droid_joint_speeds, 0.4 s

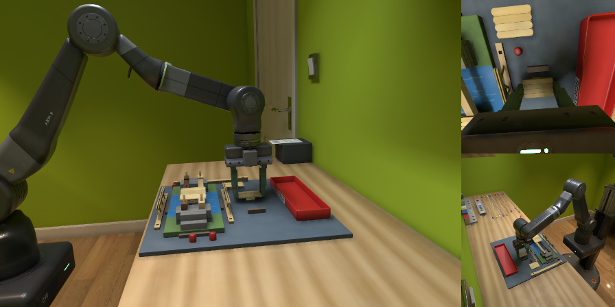R joints -8 44 66 0 70 -82, 650 18 880, 0 0 -100, 100 0 0, 56. Torso joints 348. Base. Camera 529 -765 1148, 10 97 -21, 99 -11 -4

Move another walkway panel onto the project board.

[0.00, 0.02, 0.01, 0.00, -0.02, 0.00, 0.37, 0.000, 0.000, 0.000, 0.000]
